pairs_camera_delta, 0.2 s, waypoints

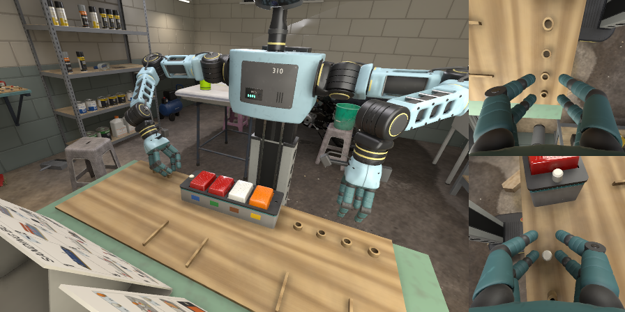R -227 46 787, 49 87 9, -53 38 -76, 25, tips 18 -21 131, 19 21 131, -19 21 131, -19 -21 131. L 276 124 527, -4 89 46, 38 -41 83, 34, tips 19 25 131, 19 -25 131, -19 -25 131, -19 25 131. Base. Camera 464, 4 -88 -47

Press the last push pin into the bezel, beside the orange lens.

R: position x=+0 y=+0 z=+0 rotation rx=+0.0 ry=+0.0 rz=+0.1 grip=-6 thumb thumb_x=+0 thumb_y=+5 thumb_z=+0 index index_x=+0 index_y=-4 index_z=+0 middle middle_x=+0 middle_y=-5 middle_z=+0 ring ring_x=+0 ring_y=+5 ring_z=+0 | L: position x=+0 y=+0 z=+0 grip=+1 thumb thumb_x=+0 thumb_y=+0 thumb_z=+0 index index_x=+0 index_y=+0 index_z=+0 middle middle_x=+0 middle_y=-1 middle_z=+0 ring ring_x=+0 ring_y=+0 ring_z=+0 | base forward=+0 left=+0 turn_left=+0.0
